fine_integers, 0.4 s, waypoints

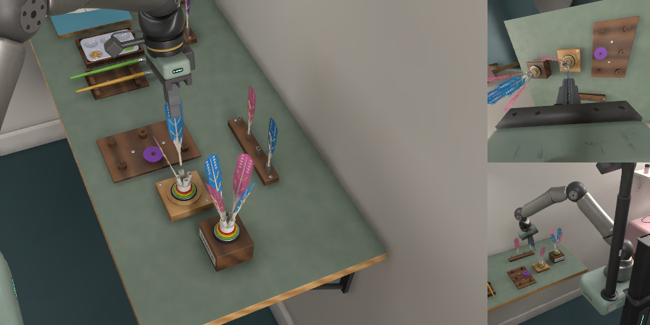R 482 316 1028, 0 -25 -97, -2 97 -25, 1. Camera 222 -488 1873, 30 58 -76, 92 -40 5
48245,31595,102763,-269,31148,-3894,92

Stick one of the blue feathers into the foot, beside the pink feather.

48115,31360,102221,-332,31156,-3886,0
